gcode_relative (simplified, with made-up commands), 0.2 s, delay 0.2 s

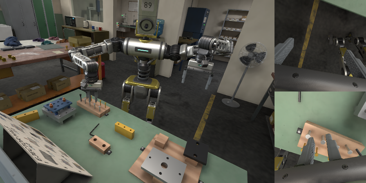R 450 -212 117, 0 1 -100, 28 -96 0, 25. L 365 340 292, 0 0 -100, -26 -97 0, 110. Base. Camera 1112 176 590, -87 -16 -47, -23 97 9

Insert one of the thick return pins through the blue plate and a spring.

T1 G91 G1 X-2.5 Y5.8 Z-4.6 A0.0 B0.1 C0.4 S25.1
